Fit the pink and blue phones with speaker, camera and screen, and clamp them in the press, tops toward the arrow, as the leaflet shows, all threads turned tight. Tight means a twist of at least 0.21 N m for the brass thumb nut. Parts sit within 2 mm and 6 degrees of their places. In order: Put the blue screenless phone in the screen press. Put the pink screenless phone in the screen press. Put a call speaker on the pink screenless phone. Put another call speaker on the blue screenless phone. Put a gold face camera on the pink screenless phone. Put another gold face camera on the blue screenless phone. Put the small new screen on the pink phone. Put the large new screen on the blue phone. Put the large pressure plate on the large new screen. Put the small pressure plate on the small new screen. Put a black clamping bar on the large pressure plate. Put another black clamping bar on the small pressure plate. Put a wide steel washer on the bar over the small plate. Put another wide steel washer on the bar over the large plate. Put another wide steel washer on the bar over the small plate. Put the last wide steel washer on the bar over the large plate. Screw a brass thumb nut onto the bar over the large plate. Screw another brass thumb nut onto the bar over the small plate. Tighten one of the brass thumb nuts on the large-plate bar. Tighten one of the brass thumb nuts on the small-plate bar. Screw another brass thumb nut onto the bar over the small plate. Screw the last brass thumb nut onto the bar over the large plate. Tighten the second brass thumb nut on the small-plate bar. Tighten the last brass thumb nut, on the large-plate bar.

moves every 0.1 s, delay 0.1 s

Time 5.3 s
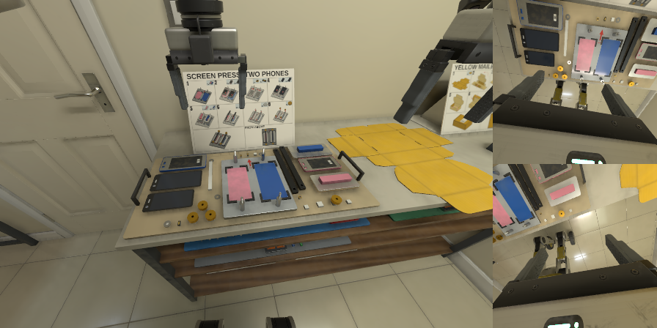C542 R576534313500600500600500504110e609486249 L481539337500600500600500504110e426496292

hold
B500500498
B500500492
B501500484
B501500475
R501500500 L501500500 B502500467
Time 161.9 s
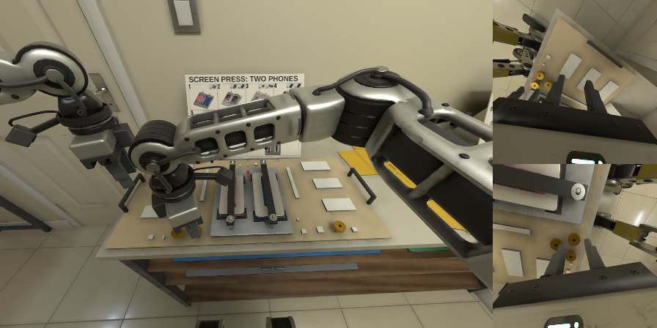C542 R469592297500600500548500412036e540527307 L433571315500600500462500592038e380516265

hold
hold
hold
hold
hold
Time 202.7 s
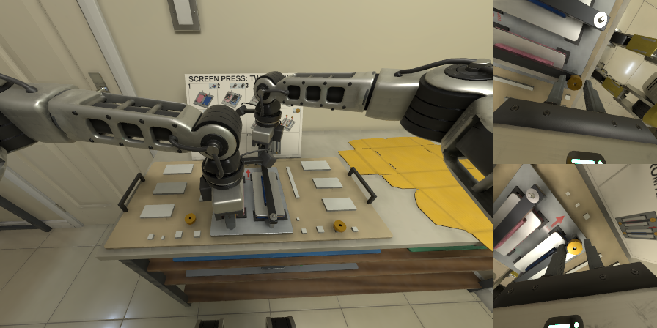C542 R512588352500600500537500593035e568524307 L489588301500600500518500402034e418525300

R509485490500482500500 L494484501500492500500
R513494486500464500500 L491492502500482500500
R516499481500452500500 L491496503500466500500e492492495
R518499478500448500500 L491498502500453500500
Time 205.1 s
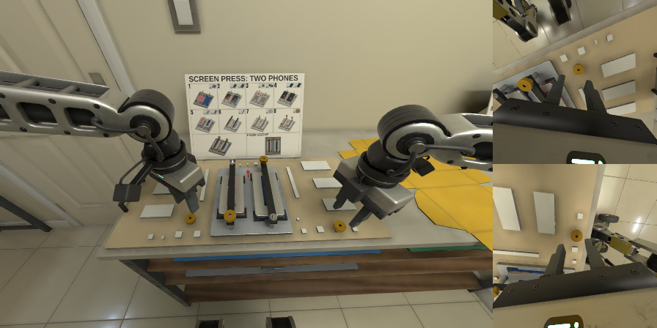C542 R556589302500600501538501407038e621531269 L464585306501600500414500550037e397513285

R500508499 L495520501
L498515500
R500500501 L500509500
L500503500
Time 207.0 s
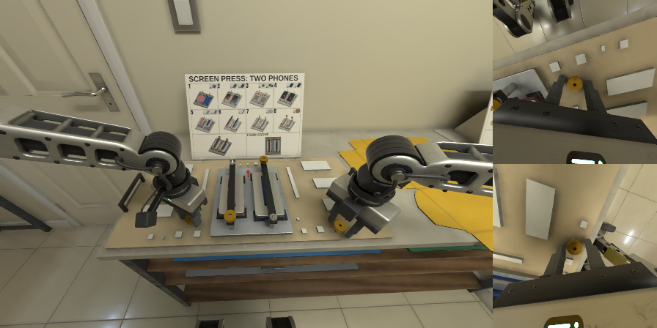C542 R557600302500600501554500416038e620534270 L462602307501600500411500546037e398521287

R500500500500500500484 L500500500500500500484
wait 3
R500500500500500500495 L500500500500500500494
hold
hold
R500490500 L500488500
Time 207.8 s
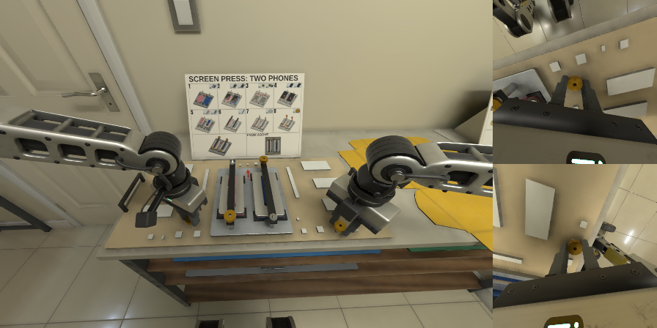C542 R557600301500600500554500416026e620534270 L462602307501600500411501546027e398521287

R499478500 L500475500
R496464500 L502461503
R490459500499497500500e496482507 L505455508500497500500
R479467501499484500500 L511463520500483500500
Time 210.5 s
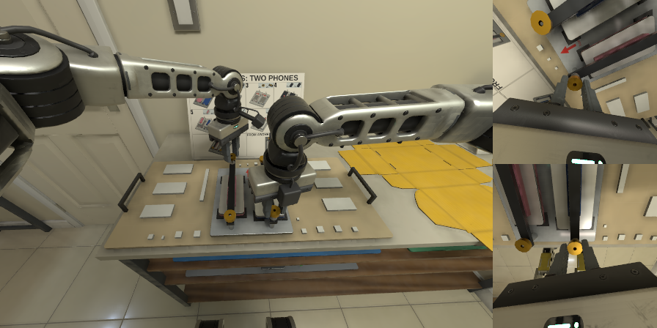C542 R515585302500600500596500526026e587526301 L487585350500600500438500421027e435516302

R500505500 L500505500
L500502500
hold
R500500500500500500500
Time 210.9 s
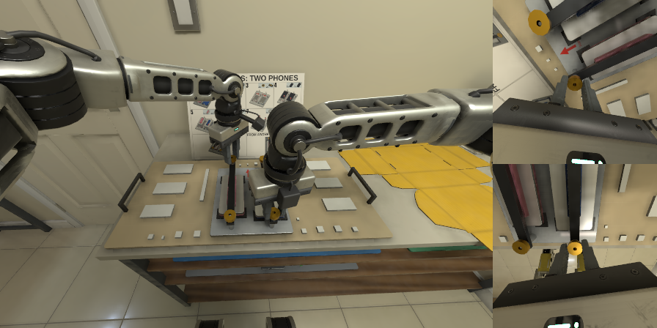C542 R515587302500600500597500526026e587527302 L487587350500600500438500421027e435517302

hold
R500500500500513500500 L499500500500512500500
R500500500500535500500 L499500500500535500500
R500500500500551500500e499496500 L499500500500552500500
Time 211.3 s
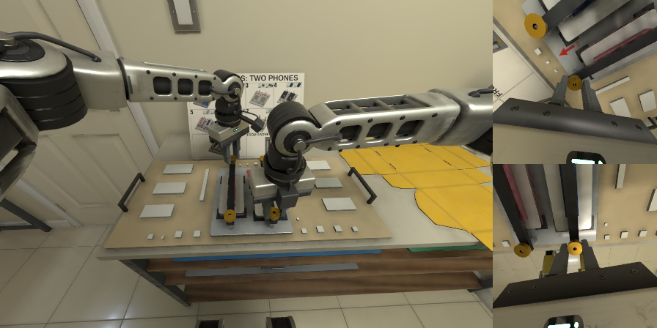C542 R514587302500600500599500512025e587527301 L487587350500600500428500430027e435517302

R500500500500557500500 L499500500500557500500
R500500500500558500500 L499500500500558500500
R500500500500558500500e501494499 L499500500500558500500
R499500500500558500500 L499500500500558500500
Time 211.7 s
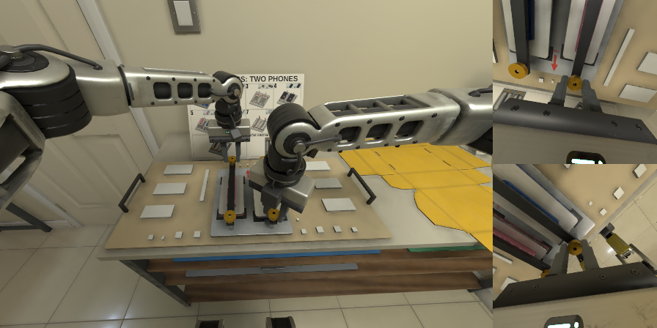C542 R515587302500600500576500435025e586527301 L487587350500600500400500507027e434521303

R499500500500558500500 L499500500501559500500
R499500500500558500500 L499500500501559500500
R499500501500558500500 L499500500500558500500e500501500
R499500501500558500500 L499500500500558501500
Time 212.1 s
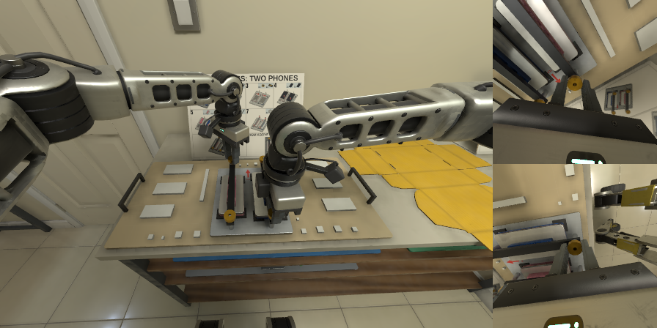C542 R515587302500600500501500400025e586525301 L487587350501600500440500580027e433523303

R499500501500558500500e498496500 L499500500501558501500
R499500501501558500500 L499500500500558500500
R499500501501558500500 L499500500500558500500
R499500502501558500500e499496500 L499500500500558500500
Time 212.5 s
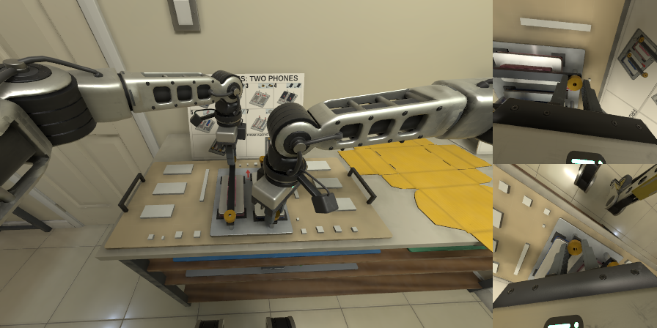C542 R515587302500600500425500433025e586523301 L487587350500600500521500598027e433524303

R499500502501558500500 L499499500500558500500
R499500502501558500500e500493499 L499499500501559500500
R500499502501559500500 L499499500501559500500
R500499502501559500500 L499499500500558500500
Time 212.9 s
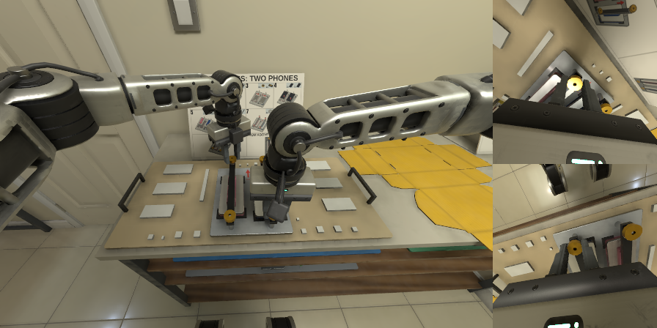C542 R514587302500600500401500512025e586521301 L487587350500600500588499548027e432526304

R500499502500558500500 L499499500500558501500
R500499502500558500500 L499499500501558501500
R500499502501558500500e499492499 L499499500500558500500
R501499502501545499500 L499499500500545500500
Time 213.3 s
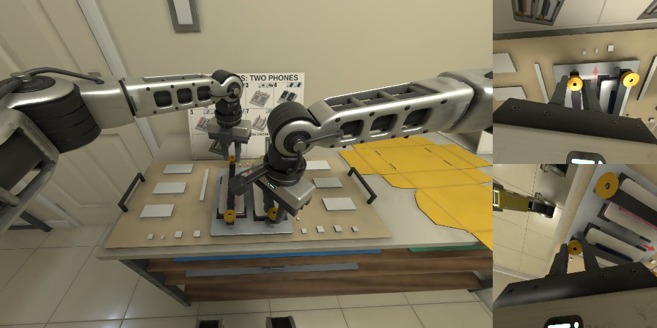C542 R514587302499600499444500583025e586520301 L487587350500600500594500465027e432527304

R501499501500523499500 L499499500500523501500
hold
hold
R501500501500475500510 L499500500500475500510
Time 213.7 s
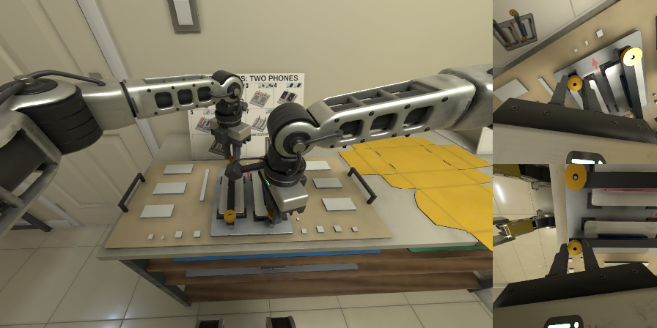C542 R514587302500600500472500596025e585519300 L487587350500600500579500438027e432528304

R501500501501450500500 L500500500500450500508
R500501500500439500500 L500500500500439500500e500493499
R500500500500439499500 L501500499500439500500
R500500500500439499500e499502501 L501500500500440500500
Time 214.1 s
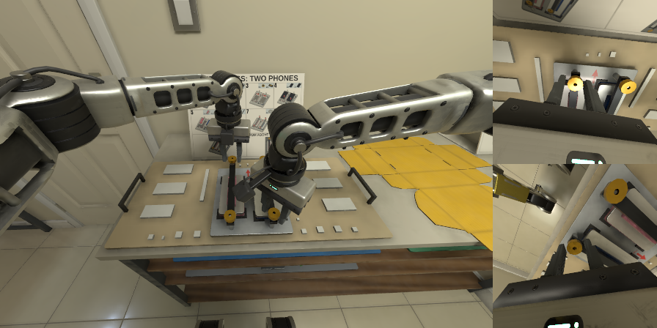C542 R515587302500600500418500557035e586520301 L487587350500600500600500502035e432527304

R500500500500439500500 L501500500499440500500
R500500500500439500500 L500500500500439500500
R500500500500439500500 L500500500500439500500
R500500500500439500500e502501500 L500500500500440499500
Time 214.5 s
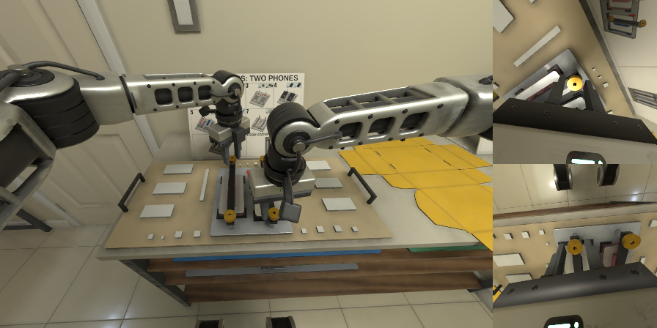C542 R515587302500600500404500471035e586522301 L487587350500600500561500579035e433525304

R500500500500439500500 L500500500500440499500
R500500500500439500500 L499500500500439500500
R500501500500439500500 L500500500499439500500
R500500500500440500500 L501500500500440500500e503492499
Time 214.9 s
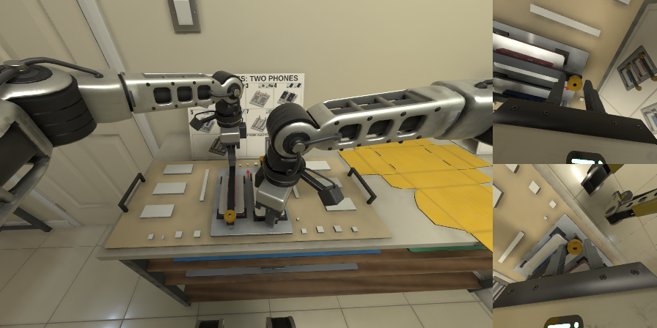C542 R515587302500600500463500407035e586524301 L487587350500600500477500597035e433524303

R500500499500440500500 L500500500500440500500
R500500500500439500500e501501500 L500499500500439500500
R500500500500439500500 L500500500500439500500
R500500500500439500500 L500500500500440500500
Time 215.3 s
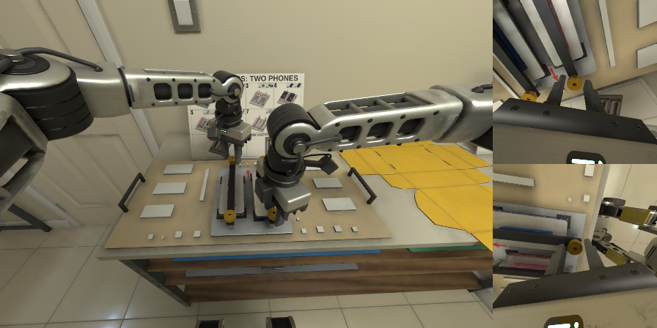C542 R515588302500600500549500413035e586525301 L487587350500600500410500543035e434522303

R500500500500439500500 L500500500500440500500
R500500501500439500500 L500499500500440499500
R500500500500439500500e499501500 L500500500500439499500
R500500500500439500500 L500500500499439500500
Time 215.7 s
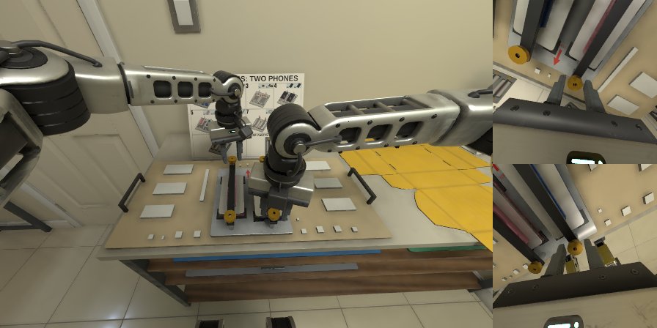C542 R515588302500600500599500484035e587527301 L487587350500600501409501458035e434519303

R500500500500439500500 L500500500499440500500
R500500500500440500500 L500500500500440500500e504490498
R500500500500440499500 L500500500500439500500
R500500500500439499500e498500501 L500499500500439500500
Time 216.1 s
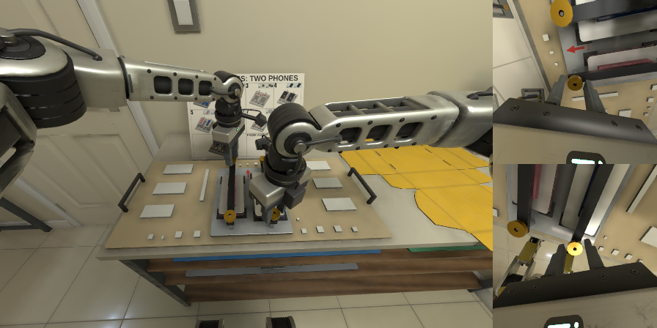C542 R514587302500600500575500567035e587528301 L487587350500600500476500403035e436517302

R500500500500447500486 L500500500500448500487
R500500500500489500500 L500500499500490500500
R500500500500534500500 L500500500500534500500
R500500500500556500500e501495499 L500500500499556500500
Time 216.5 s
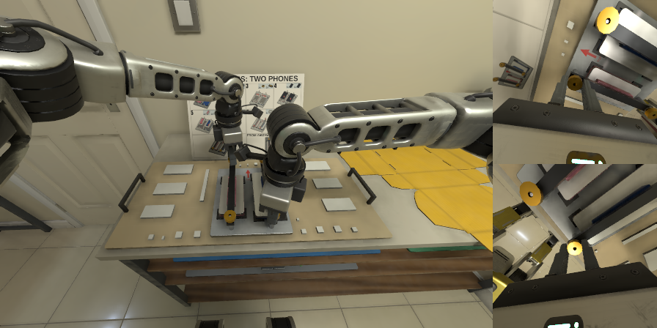C542 R515588302500600500542500591026e587529302 L487588350500600501516501401027e437514302

R500500500500561500500 L500500500500561500500
R500500500500561500500 L500500500500561500494
R500500500500561500500 L500500500500561500500
R500500500500561500500 L500500500500561500500
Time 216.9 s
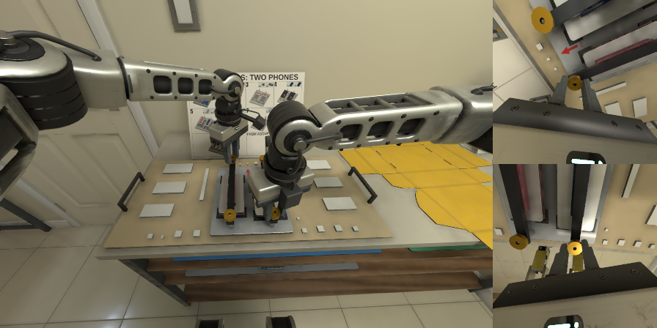C542 R515587302500600500597500526025e587526301 L487587350500600500434500425027e435517302

R500500500500561500500 L500500500500561500500e498503501
R500500500500561500500 L500500500500561500500
R500500500500561500500 L500500500501561500500
R500500500500561500500 L500500500501561500500
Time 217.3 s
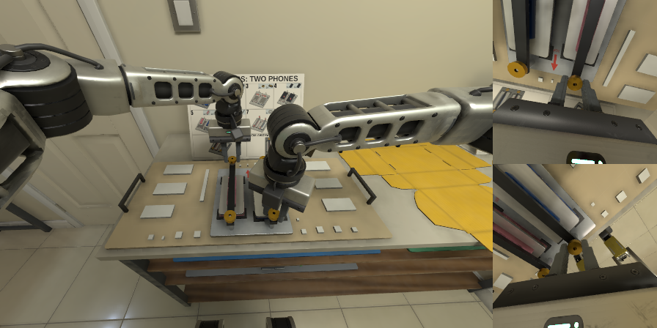C542 R515588302500600500580500440025e587526301 L487588350500600500400500505027e434520303

R500500500500561500500e500493499 L500500500500561500500
R500500500500561500500 L500500500500561500500
R500500500500561500500 L500500500500561500500
R500500501500561500500 L500500500500561500500
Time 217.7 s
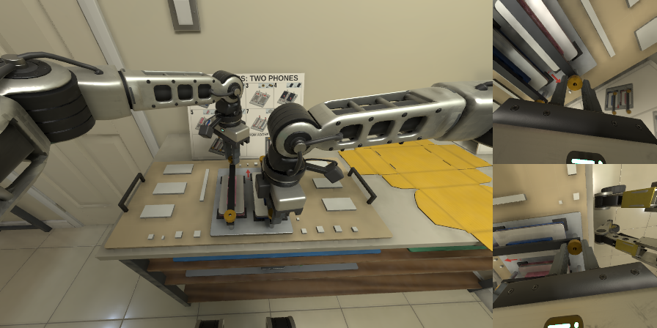C542 R515587302500600500504500400025e586524301 L487587350500600500441500581027e433523303

R500500501500561500500 L500500500501561500500
R500500501500561500500 L500500500501561500500
R500500501500561500500e499494500 L500500500500561500500e500500499
R500500501500561500500 L500500500500561500500
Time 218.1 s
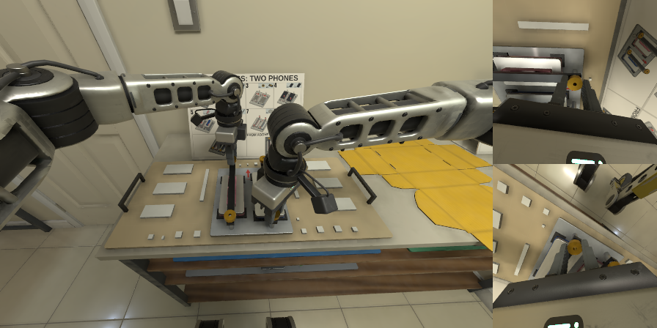C542 R515587302500600500424500435025e586524301 L487587350500600500527500596027e433525304

R500500501500561500500 L500500500501561500500
R500499501500561500500 L500500500501561500500
R500499501500561500500e500493499 L500500500500561500500
R500499501500562500500 L500500500500561500500
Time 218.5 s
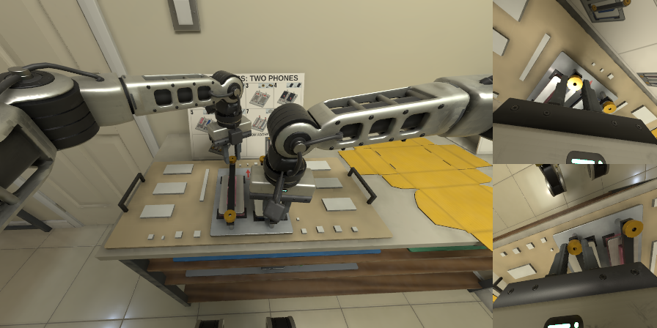C542 R515587302500600500402500518025e586522301 L487587350500600500592500539027e433526304

R500499501500562500500 L500500500500561500500
R500499501500561500500 L500500500500561500500
R500499501500556500500 L500499500501557500500
R500499501500536500500 L500499500501536500500
